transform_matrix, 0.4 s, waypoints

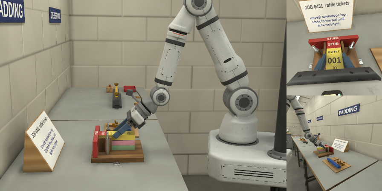R 526 98 84, 72 20 -66, 26 -97 0, 50. Base. Camera 187 1342 502, 18 -96 -20, -98 -19 1
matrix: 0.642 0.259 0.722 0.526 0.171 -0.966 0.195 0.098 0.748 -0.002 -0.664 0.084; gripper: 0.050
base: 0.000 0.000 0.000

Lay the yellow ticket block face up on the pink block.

matrix: 0.641 0.249 0.726 0.530 0.164 -0.969 0.187 0.099 0.750 -0.001 -0.661 0.081; gripper: 0.040
